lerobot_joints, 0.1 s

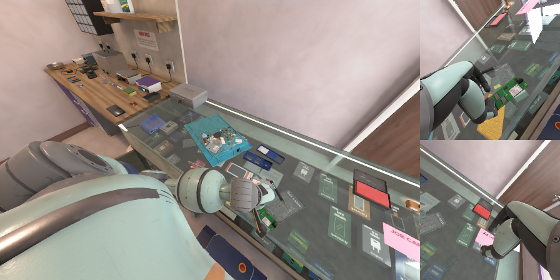R joints 89 86 -88 136 61 -68 56, 437 -332 214, -1 0 -100, 100 0 -1, 22, tips 15 21 124, 15 73 126, 6 43 74, -10 40 66. L joints 19 25 -58 134 5 -93 43, 358 21 39, 0 0 -100, -92 39 0, 5, tips 17 -32 107, 18 -62 108, 7 -43 74, -10 -40 66. Torso joints 470. Camera 113 49 566, 55 42 -72, 60 -80 -1
{"right_j1.pos": 88.9, "right_j2.pos": 86.3, "right_j3.pos": -88.0, "right_j4.pos": 136.5, "right_j5.pos": 60.6, "right_j6.pos": -67.7, "right_j7.pos": 56.3, "right_grip.pos": 23, "right_thumb_x.pos": 14.9, "right_thumb_y.pos": 21.4, "right_thumb_z.pos": 123.9, "right_index_x.pos": 15.0, "right_index_y.pos": 72.7, "right_index_z.pos": 125.6, "right_middle_x.pos": 6.2, "right_middle_y.pos": 43.4, "right_middle_z.pos": 74.4, "right_ring_x.pos": -9.8, "right_ring_y.pos": 40.2, "right_ring_z.pos": 66.1, "left_j1.pos": 18.8, "left_j2.pos": 24.9, "left_j3.pos": -58.3, "left_j4.pos": 134.2, "left_j5.pos": 4.6, "left_j6.pos": -92.5, "left_j7.pos": 43.5, "left_grip.pos": 6, "left_thumb_x.pos": 17.4, "left_thumb_y.pos": -32.1, "left_thumb_z.pos": 106.5, "left_index_x.pos": 18.1, "left_index_y.pos": -61.7, "left_index_z.pos": 108.2, "left_middle_x.pos": 6.6, "left_middle_y.pos": -43.2, "left_middle_z.pos": 73.8, "left_ring_x.pos": -9.8, "left_ring_y.pos": -39.9, "left_ring_z.pos": 65.5, "t1.pos": 469.7}

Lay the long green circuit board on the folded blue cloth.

{"right_j1.pos": 88.9, "right_j2.pos": 86.2, "right_j3.pos": -88.0, "right_j4.pos": 136.5, "right_j5.pos": 60.6, "right_j6.pos": -67.7, "right_j7.pos": 56.4, "right_grip.pos": 23, "right_thumb_x.pos": 15.1, "right_thumb_y.pos": 21.2, "right_thumb_z.pos": 124.0, "right_index_x.pos": 15.1, "right_index_y.pos": 71.6, "right_index_z.pos": 125.2, "right_middle_x.pos": 6.1, "right_middle_y.pos": 43.5, "right_middle_z.pos": 74.6, "right_ring_x.pos": -9.8, "right_ring_y.pos": 39.5, "right_ring_z.pos": 65.8, "left_j1.pos": 17.9, "left_j2.pos": 22.1, "left_j3.pos": -58.8, "left_j4.pos": 132.6, "left_j5.pos": 0.2, "left_j6.pos": -95.2, "left_j7.pos": 46.8, "left_grip.pos": 20, "left_thumb_x.pos": 16.4, "left_thumb_y.pos": -22.0, "left_thumb_z.pos": 105.6, "left_index_x.pos": 16.1, "left_index_y.pos": -73.2, "left_index_z.pos": 107.6, "left_middle_x.pos": 6.6, "left_middle_y.pos": -43.2, "left_middle_z.pos": 73.9, "left_ring_x.pos": -9.8, "left_ring_y.pos": -39.8, "left_ring_z.pos": 65.6, "t1.pos": 469.7}
